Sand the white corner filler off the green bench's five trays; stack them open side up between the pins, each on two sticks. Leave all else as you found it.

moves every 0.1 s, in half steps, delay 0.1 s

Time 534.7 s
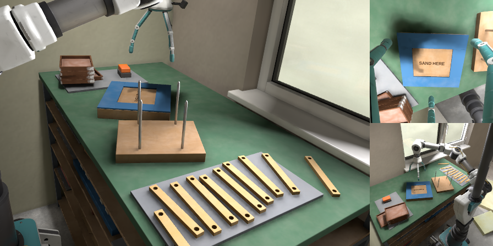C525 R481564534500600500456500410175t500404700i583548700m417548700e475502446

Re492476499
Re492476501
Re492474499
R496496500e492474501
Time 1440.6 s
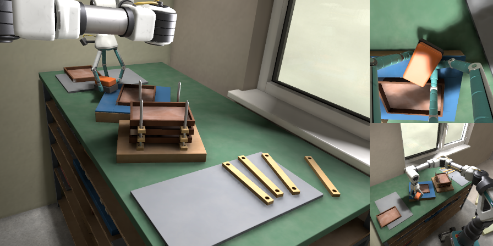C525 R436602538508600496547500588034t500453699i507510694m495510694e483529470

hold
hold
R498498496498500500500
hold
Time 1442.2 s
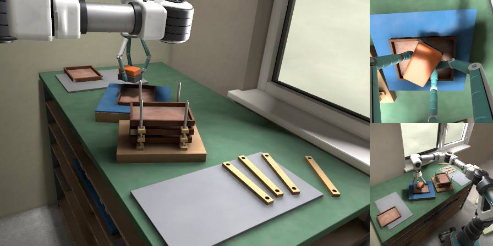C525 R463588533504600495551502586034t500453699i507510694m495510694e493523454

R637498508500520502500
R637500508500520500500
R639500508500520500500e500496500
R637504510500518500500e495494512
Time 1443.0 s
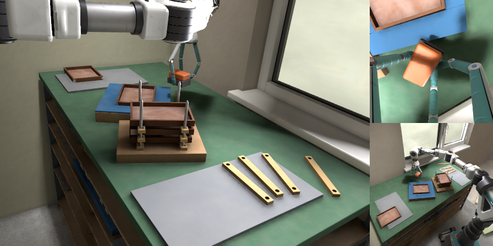C525 R509591537499600494568505573034t500453699i507510694m495510694e494522453

R585586502502514498500
R550596502
R524592500500504498500
R506572497
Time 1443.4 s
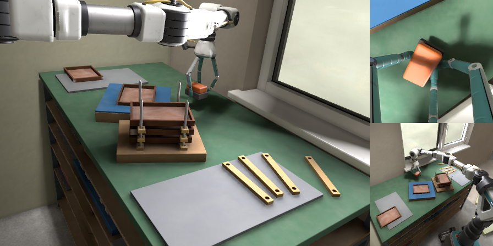C525 R524604538498600494575505566034t500453699i507510694m495510694e490526459

R500550496
R498526496
R496510496
R496500496502500500500
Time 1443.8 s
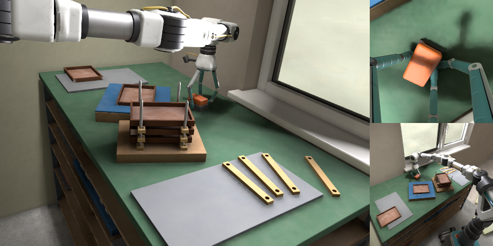C525 R526614538498600494575505566034t500453699i507510694m495510694e489531461

hold
hold
hold
R496498496t500520497i496492497m501493498
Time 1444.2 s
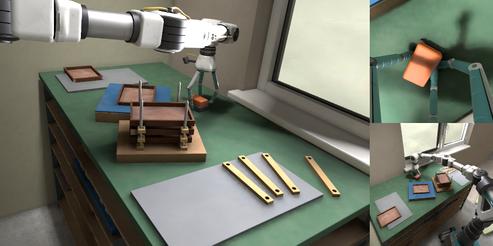C525 R525615538498600494575505566035t500454699i506511694m495511694e489531460

Rt500501500i500500501m501500500
R496496496t500499500i501500500m499500500
R496494496t500498500i502500500m498500500
Rt500498500i503500500m497500500
R496490496t500498500i503500500m497500500
R496486496t500492500i518506503m483506503
R496478496t500487500i528512504m472511504
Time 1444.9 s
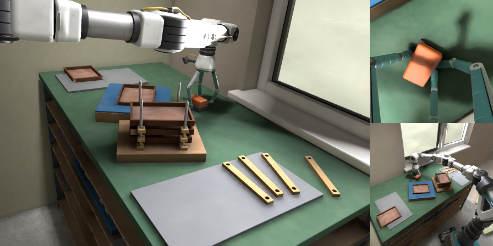C525 R525615538498600494575505566040t500450699i509512694m492512694e489531460

R498468496t500488501i530513504m469513504
R498460496t500495501i519508502m479508502
R498466496t500501501i510504501m489504501
Rt500504500
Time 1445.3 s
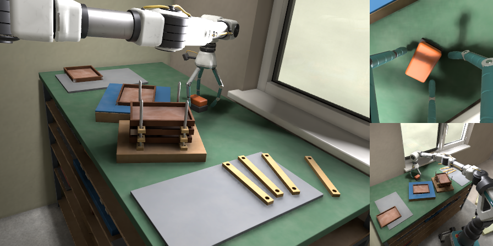C525 R525611538498600495575505566094t500436699i541525699m459525699e490529459

Rt500504500
Rt500504500i501500500m499500500
Rt500504500
Rt500504500
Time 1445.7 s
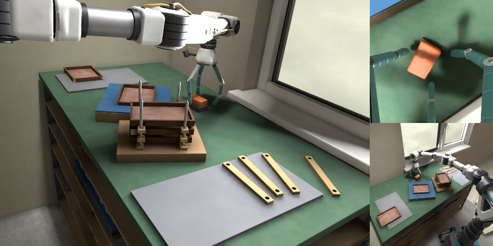C525 R525608538498600495575505566095t500441700i545526699m455526699e490528459

Rt500504500
R496486496t500495500i507504500m493504500
R496468496t500488500i512507500m488507500
R492446497500506500500t500483500i515509500m485509500
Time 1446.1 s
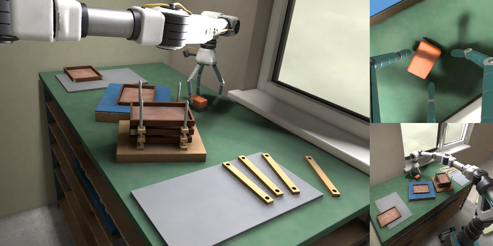C525 R525608538498600495575505566096t500444700i547527700m453527700e490528459

R484428495500514500500t500483500i515509500m485509500
R473430494500526500500t500484500i515508500m485509500
R463446493502536500500t500484500i515508500m485508500
R457466490502544498500t500484500i515508500m485508500
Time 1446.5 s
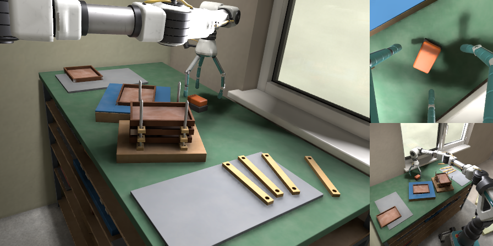C525 R524599538498600495579505561142t500421700i567539700m433539700e491525457

R453478490502548498500
R451482490500550500500
R451484490500550500500m499501500
R451486492500550500500
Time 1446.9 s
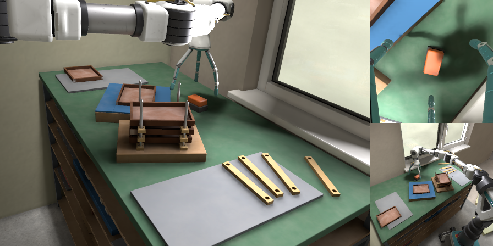C525 R517594537498600496592503539175t500406700i582547700m418547700e494524452

R451488490500550500500
R451488490500550500500
R451488490500550500500
R451490490500550500500
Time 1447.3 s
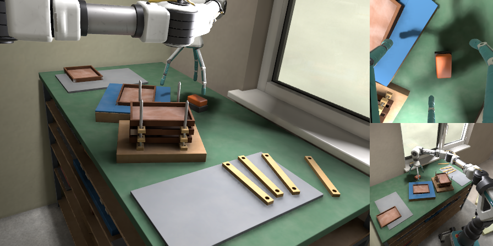C525 R509593536497600497599503511175t500405700i582547700m418547700e495524449

R451490490500550498500
R451490490500548498500
R449490493500548498500
R449492493500550500500
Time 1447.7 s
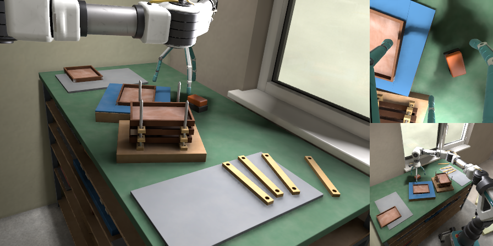C525 R501592535498600498598502482175t500405700i582547700m418547700e496524447

R449492493502550500500e503494492
R451492490502550500500
R451490490500550498500
R451492490500550498500
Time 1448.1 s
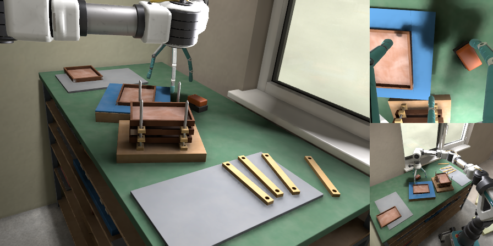C525 R493591534498600499590502456175t500405700i582547700m418547700e497523445

R449492493500550500500
R451492492500550500500
R451490490500548500500
R451492490500548498500
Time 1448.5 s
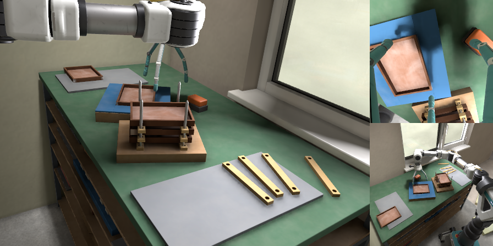C525 R486590533498600500573501432175t500405700i582547700m418547700e497523444

R449492493500550498500
R449492493500550498500
R449490493500550500500
R451492492500550500500
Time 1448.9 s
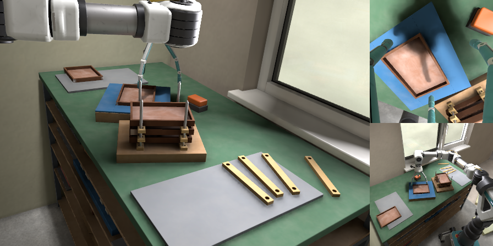C525 R478589532499600500552500414175t500405700i582547700m418547700e497523445

R451492490500550500500
R451492490500548498500
R453492492500546498500
R459492494500540500500
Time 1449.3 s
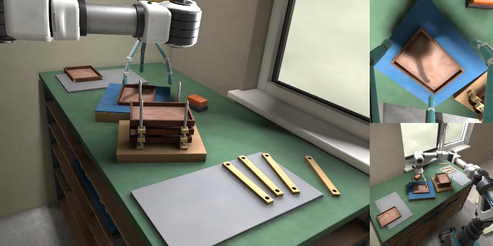C525 R470588531500600500525500403175t500405700i582547700m418547700e497523446

R469494495500532500500
R480494496500520500500
hold
R494496497500504500500
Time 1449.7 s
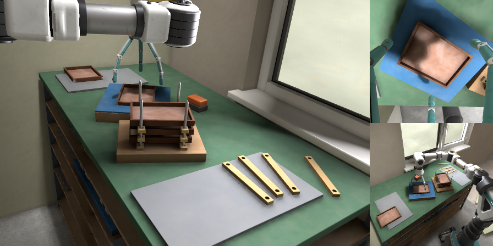C525 R465587530500600500506500400175t500405700i582547700m418547700e496523447

hold
hold
hold
R498516498502500500500
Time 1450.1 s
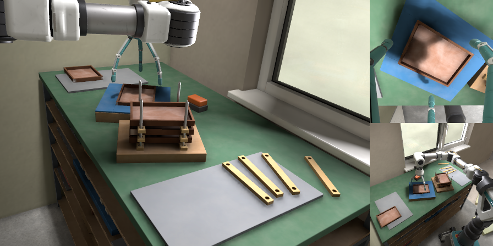C525 R464587530500600500504500400175t500405700i582547700m418547700e496523447

R498536496504500500500
R498560496
R500570496504500500500
R500564496
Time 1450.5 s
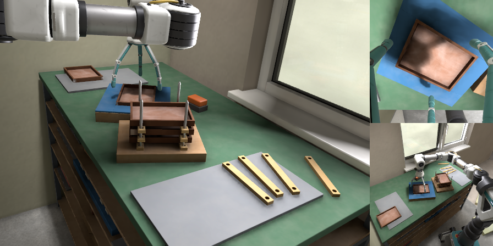C525 R464594530500600502504502400175t500405700i582547700m418547700e496524446

R498550498
R498528498
R498512498502500500500
hold
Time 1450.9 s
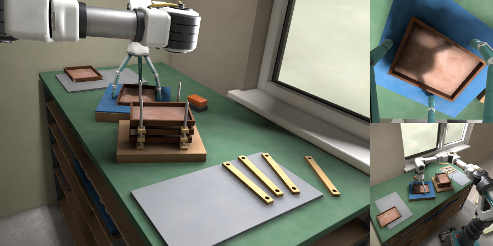C525 R464602530500600502504502400175t500405700i582547700m418547700e497527445

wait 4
Rt500502500i498499500m502499500
Rt500508500i493496500m507496500
Rt500511500i490495500m510494500
Rt500511500i491495500m509494500
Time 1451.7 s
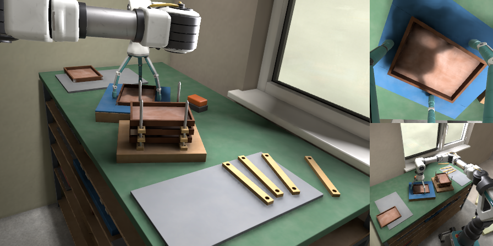C525 R464602530500600503504503400169t500409700i578545700m421546700e497527445

Rt500510500i491495500m509495500
Rt500510500i491495500m499501500
Rt500501500i497499501m504498501
Rt500506502i490495503m513493503
Rt500511502i483491503m522488503
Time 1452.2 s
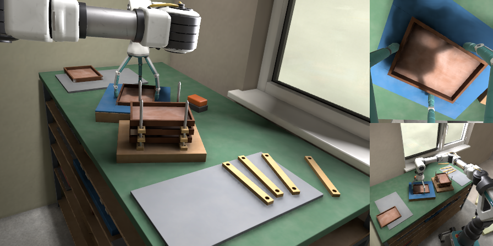C525 R464602530500600503504503400149t500420699i570540700m428541700e497527445

Rt500514502i481491503m522489503
hold
Ri480492503m520491503
R498498496m521491503
Ri480493502m521492503
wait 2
R498478496
R498462496500496500500
R497456494500484500500e502486498
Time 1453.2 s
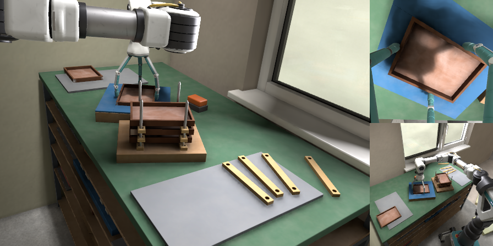C525 R464602530500600503504503400146t500422700i569539700m429539700e497527445

R497464494500472500500e502486498
R497480494500460500500t500509501i478493502m523492502
R497490494500454500500
R499494492498452500500
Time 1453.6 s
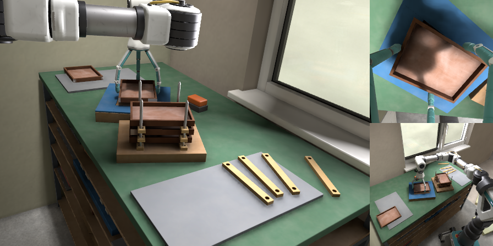C525 R464596530500600503517503401144t500425700i569539700m429539700e497524444

R499496492498452500500t500508501i479493502m522493502
R497496494500450500500
R497496494500450500500i478494502m523493503
R497496492500450500500
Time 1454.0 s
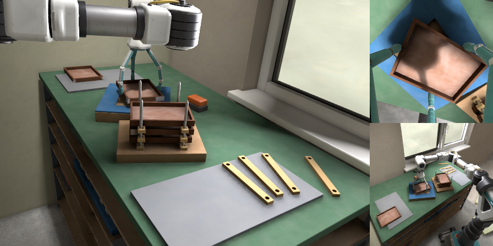C525 R464596529499600502543503410144t500425700i569540700m430540700e497524444

R497496492500452498500
R497496492500452498500
R497496494500452500500
R499496494500450500500
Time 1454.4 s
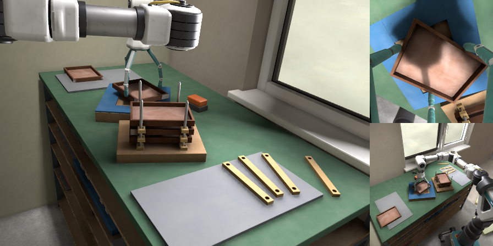C525 R464596528499600502567502426144t500425700i569540700m429540700e497525443

R499496494500450500500
R499496494500450500500t500506501i478494502m523494503
R497494492500452500500
R497496492500452498500i478495502
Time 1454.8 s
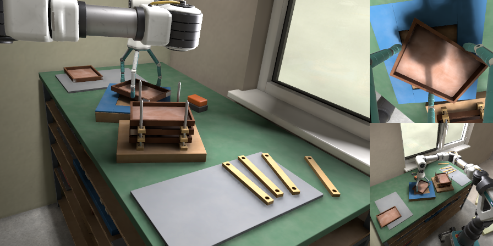C525 R464596527498600501585502448144t500425701i569540700m429540700e498525443

R497496492500452498500
R497496494500450498500t500505501
R497496494500450500500
R497496492500450500500m523494503
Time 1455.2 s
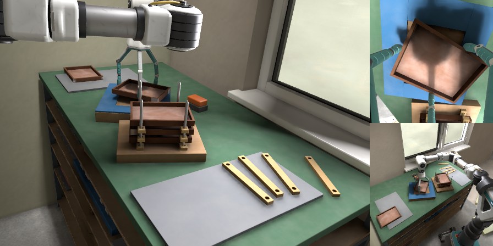C525 R464596526498600501596502473144t500426701i569541700m429541700e498525443

R497496492500450500500
R497496492500452500500t500504501m524494503
R497496492500452500500
R497496492500452498500
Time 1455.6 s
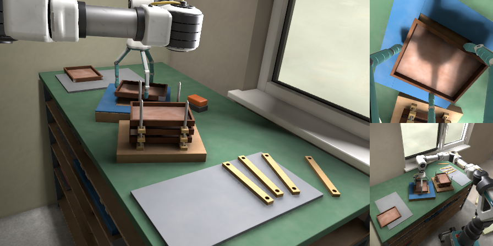C525 R464596525498600500600502502145t500426701i569541700m429541700e498525442

R497496492500450498500e500494500
R497496494500450498500t500504500m524495502
R497496494500450500500
R497496494500450500500
